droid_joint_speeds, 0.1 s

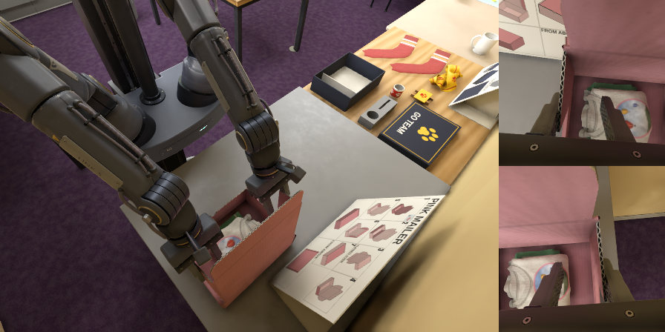R joints -4 33 -3 96 -37 31 27, 579 -217 223, 41 0 -91, -1 -100 0, 44. L joints -55 58 -47 86 19 34 11, 581 3 223, 41 0 -91, -1 -100 0, 44. Torso joints 593. Base. Camera 729 -251 832, -39 39 -83, 68 73 2

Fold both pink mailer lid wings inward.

[0.05, -0.02, 0.01, 0.01, 0.01, -0.01, -0.05, 0.60, 0.02, -0.03, 0.01, 0.05, -0.01, -0.03, -0.04, 0.60, 0.000, 0.000, 0.000, 0.00]
